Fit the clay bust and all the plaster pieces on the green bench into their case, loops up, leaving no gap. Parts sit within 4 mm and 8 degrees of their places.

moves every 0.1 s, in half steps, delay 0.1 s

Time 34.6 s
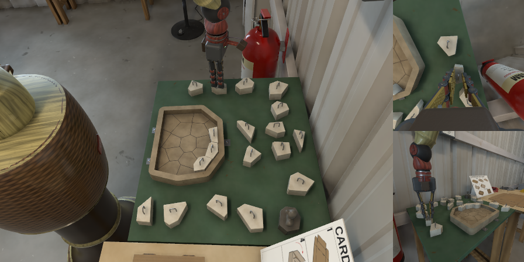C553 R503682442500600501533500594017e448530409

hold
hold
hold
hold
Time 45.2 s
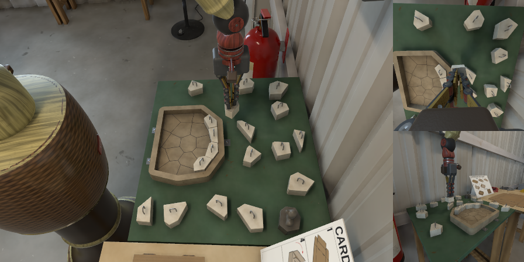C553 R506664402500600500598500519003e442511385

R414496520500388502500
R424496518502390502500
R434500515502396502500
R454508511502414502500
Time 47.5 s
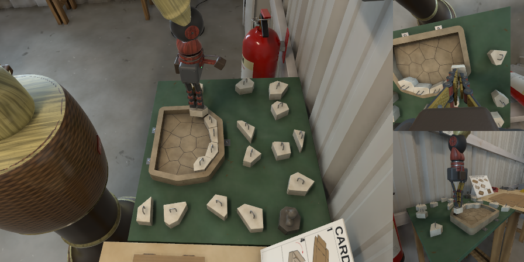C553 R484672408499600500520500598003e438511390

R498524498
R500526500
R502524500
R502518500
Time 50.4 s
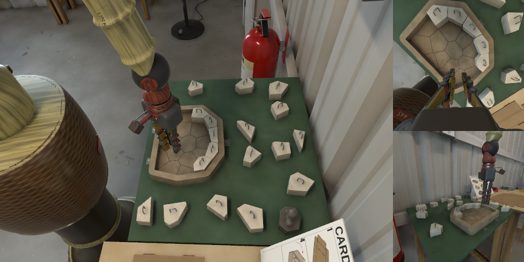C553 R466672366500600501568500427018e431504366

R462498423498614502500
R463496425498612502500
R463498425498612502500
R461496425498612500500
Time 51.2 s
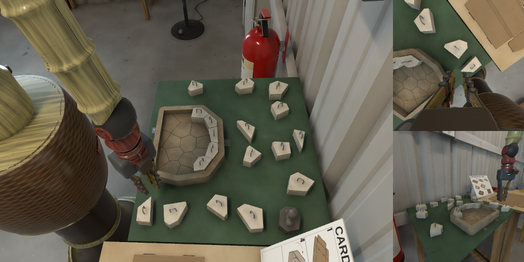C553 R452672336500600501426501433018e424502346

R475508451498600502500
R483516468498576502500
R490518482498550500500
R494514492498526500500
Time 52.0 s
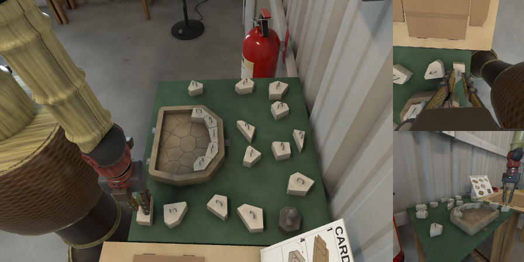C553 R447676326499600500400499497018e424506337

hold
hold
R498498504
R498498506
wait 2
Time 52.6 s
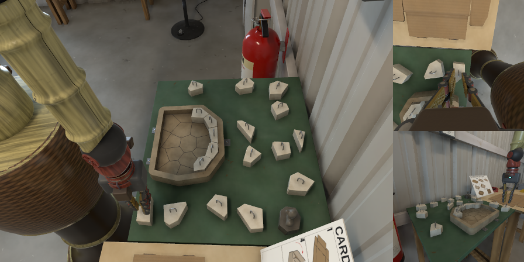C553 R447676327499600500400499497018e425506337

hold
R496512500
R496526500500500500482
R496530502
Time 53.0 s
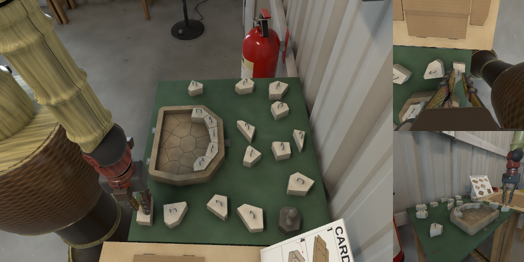C553 R447679327499600500400499497018e427508336

R500522502
R500512502
R496502502
hold
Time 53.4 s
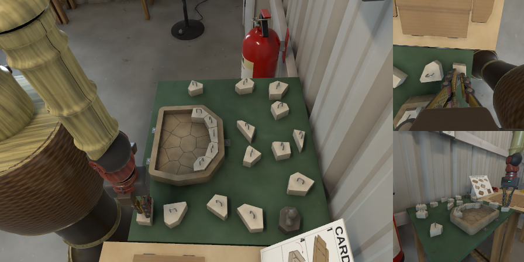C553 R447683327499600500400499497004e429511335

hold
hold
hold
hold
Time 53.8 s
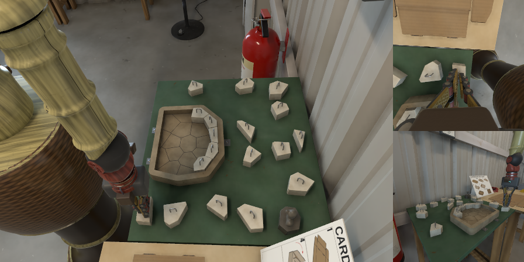C553 R447683327499600500400499497003e429511335

R502480512500496500500
R505460528500488500500
R515438556500474498500
R524428585500460498500
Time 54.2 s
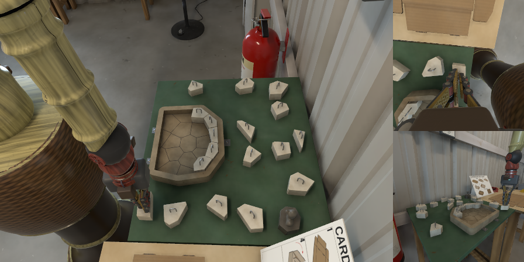C553 R448678330499600500400499491003e427508338

R532436607500450500500
R536456621502444500500
R538480625502440500500
R538492625504438500500
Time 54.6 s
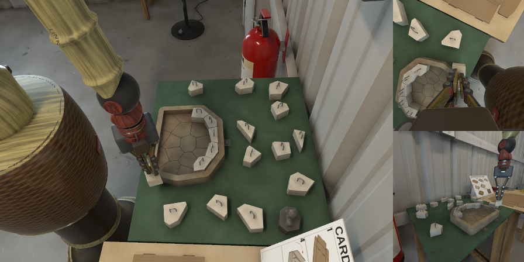C553 R455667355500600498412499453003e423499359

R538498625504438500500
R535498627504440500500
R535498627504440500500
R536496625504440500500
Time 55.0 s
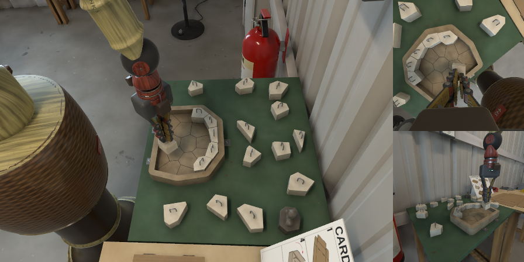C553 R463667380500600499439499421003e426500374

R534498621504440500500
R534498613504440500500
R528504595502442500500
R523508572502448500500
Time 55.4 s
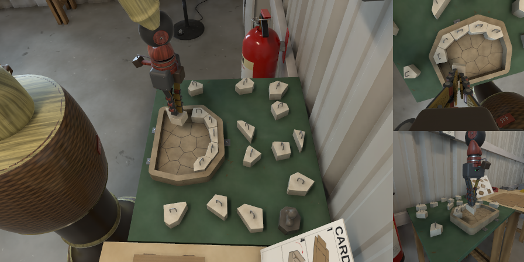C553 R469667403500600499476499403003e428503387

R515514546504462500500
R507514526504476500500
R502510510
R500504502502496498500
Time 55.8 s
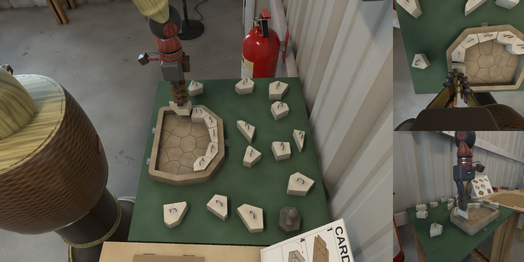C553 R471670410499600500495500400003e430506391

hold
R500498498
hold
hold
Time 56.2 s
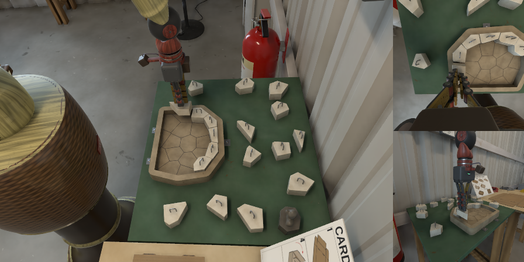C553 R471671410500600501496501400003e431507392

hold
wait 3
R498496496
R498496494
hold
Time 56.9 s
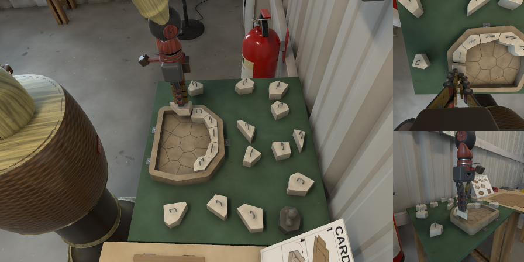C553 R472671410500600500496500400003e431507392

hold
hold
R498502496
R498508496
R498518496
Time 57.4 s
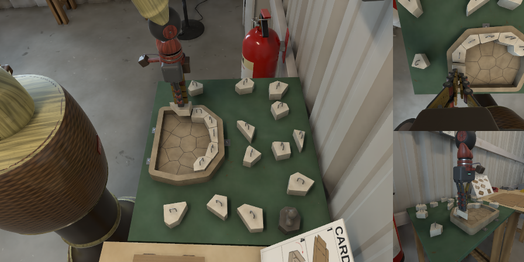C553 R471672410500600500496500400003e432508392

R498524498
R498528498
R498524500
R500518500
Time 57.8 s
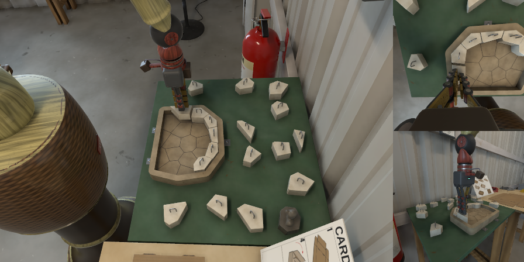C553 R472677410500600500496500400003e435512393

R498512500500498500512
hold
R498498498
hold
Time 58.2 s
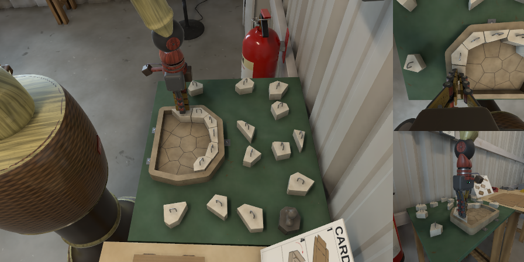C553 R472680410500600500497500400003e436514394

hold
hold
hold
hold
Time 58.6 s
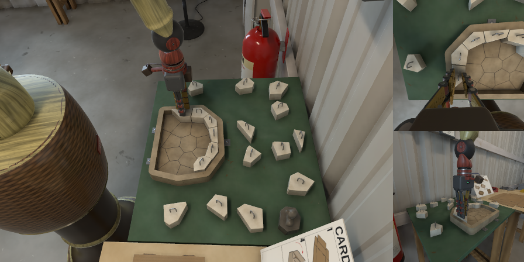C553 R472680410500600500497500400018e436514394

R498484498
R500470496
R504458488500504500500
R508458476500508500500
R525472450500516500500
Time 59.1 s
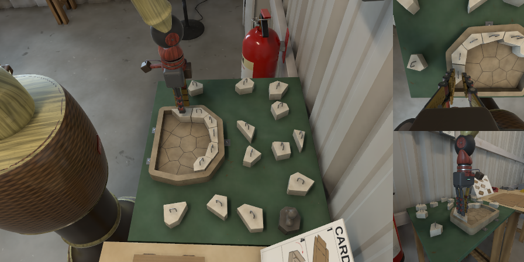C553 R472675410500600500496500400018e434510392

R538488423500524500500
R550498397500530500500
R556498385498534500500
R558496381498536500500
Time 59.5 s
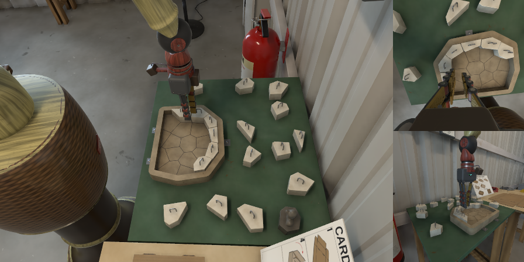C553 R479672396500600501481501402018e436509383

R556496381498538500500
R556496381498538500500
R556498381498536500500
R558498381498536498500
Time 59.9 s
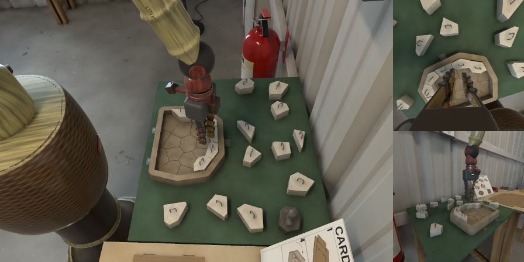C553 R493672370499600501454500411018e443512365

R558498381498538498500
R558498381496538500500
R560496383496536500500
R556496387498536500500
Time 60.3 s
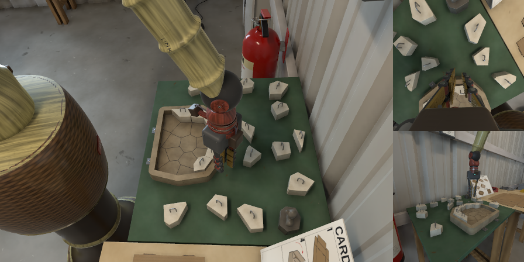C553 R505672346499600501433500426018e448517351

R552498395498538498500
R544502411498536498500
R533508431496532498500
R521514454498522500500
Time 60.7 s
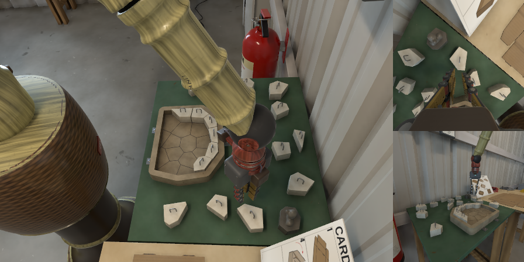C553 R515673327499600501418500443018e451522343

R512516476498514500500
R506512490498508498500
R500504498
hold
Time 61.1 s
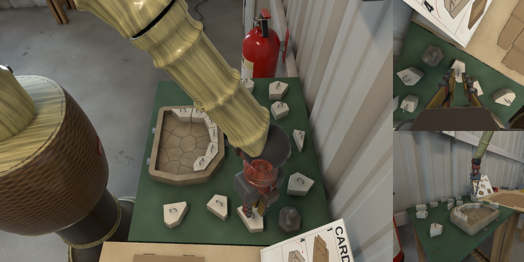C553 R519676320499600500411499454018e454527339

hold
hold
R498498502
hold
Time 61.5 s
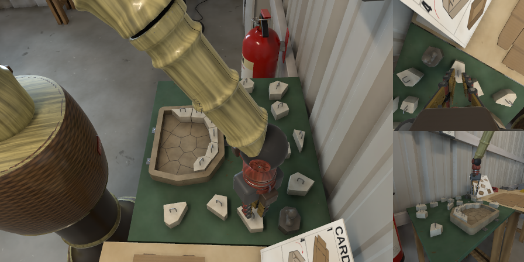C553 R519676320500600500411500454018e454527339

hold
hold
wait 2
R496496504
hold
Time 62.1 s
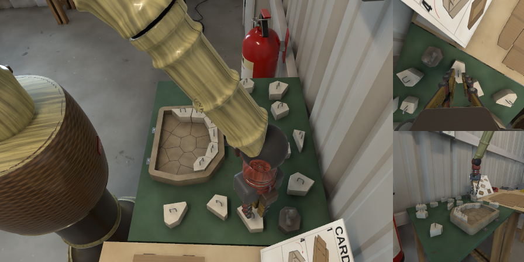C553 R519676320500600500411500454018e454527339

hold
R498496504
hold
R498496502
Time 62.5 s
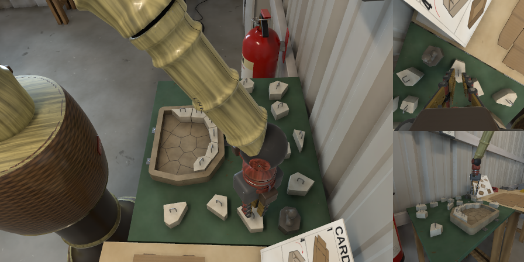C553 R519676321500600500411500454018e454527339

R498502500
R498516500500498500500
R496526502500498500482
R498526502500498500500
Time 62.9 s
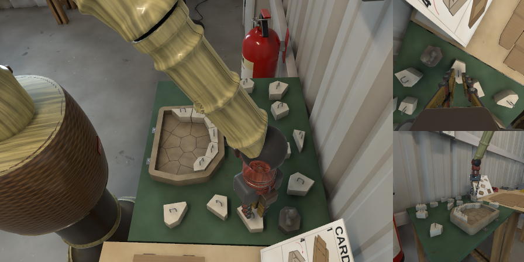C553 R518680321499600500412499453018e455529339

R500516502
hold
R496500502
hold
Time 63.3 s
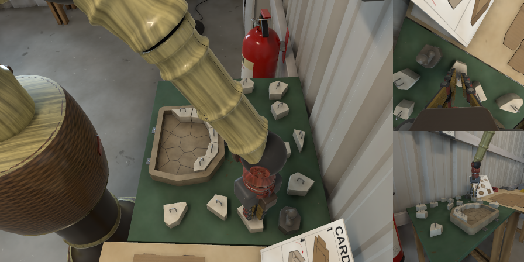C553 R519683321499600500412499452009e456531339

hold
hold
hold
R494478504
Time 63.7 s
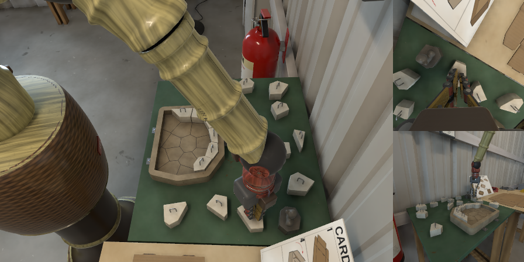C553 R519683321499600500412500452003e456531339

R490456510500502500500
R477428534500506498500
R459416559500510500500
R440422587500514500500
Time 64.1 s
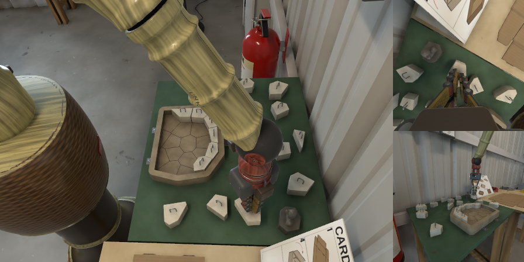C553 R516674325500600500411500455003e452525341

R430442603500518502500
R424470612500520502500
R424488614502520502500
R422498614502520502500
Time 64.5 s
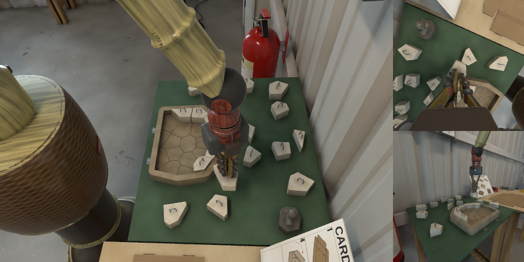C553 R500664348500600499405500468003e440509355

R422498614502520502500
R420496614502520500500
R420496614502520500500
R420496614502520500500
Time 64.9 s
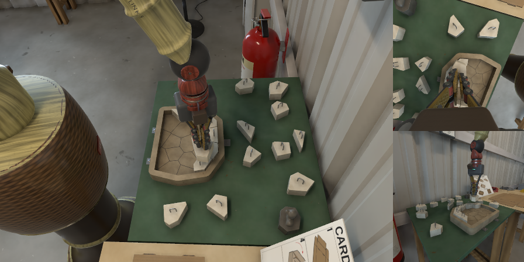C553 R484664371500600499402500482003e433503368

R422498614502520502500
R424498611502520502500
R428500605504520502500
R436510591504520500500
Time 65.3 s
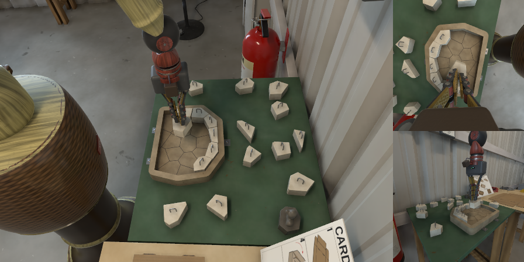C553 R468664393500600499400500495003e425501381

R449520573504518500500
R465526549502514500500
R479526530502510502500
R490520512
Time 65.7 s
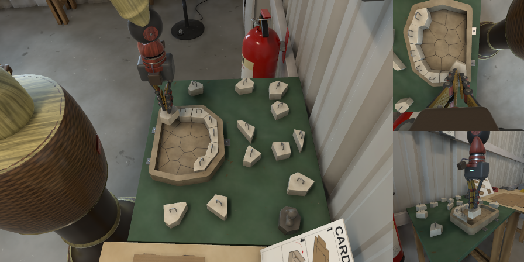C553 R461669404500600499400500505003e424502388

R496510502
hold
hold
hold
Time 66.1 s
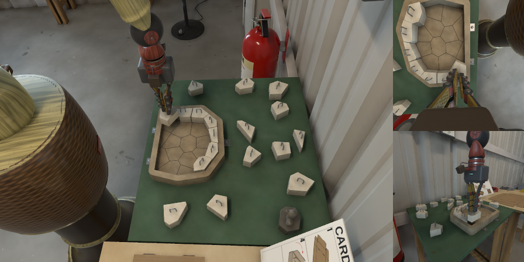C553 R460671405499600500400499506003e426504390

hold
hold
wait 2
R500498494
hold
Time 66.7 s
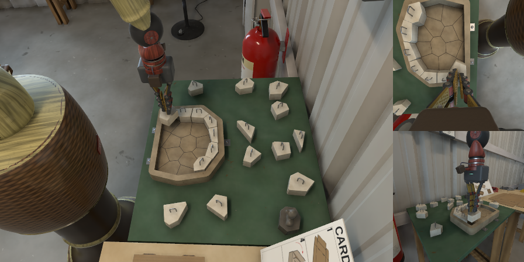C553 R460671405499600500400499506003e426504390

hold
hold
R500500498
R500508498500502500500
R498518498
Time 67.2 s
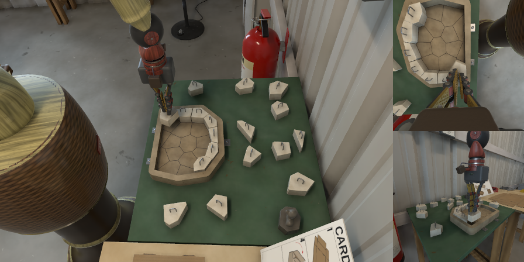C553 R460672405499600500400499506003e427505390

R498526498
R496526500
R496524502
R496518502
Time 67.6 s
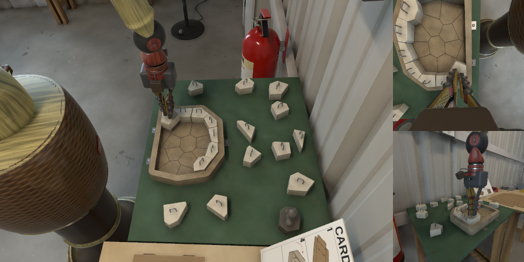C553 R460677405499600499400499507003e430509391

R496512500502500498512
R498504498
hold
hold
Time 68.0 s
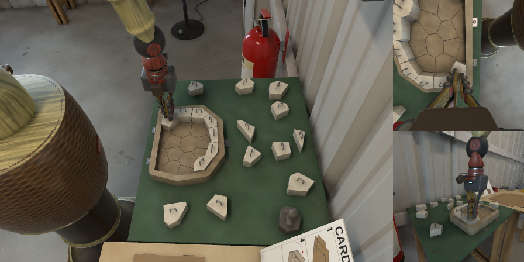C553 R460680406500600500400500507003e431511392

hold
hold
hold
hold
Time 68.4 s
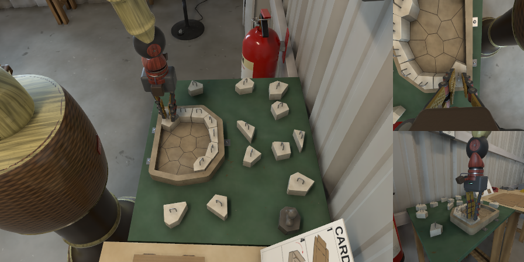C553 R460680406500600500400500507018e431511392

hold
hold
R498482498
R500468498
R510458496
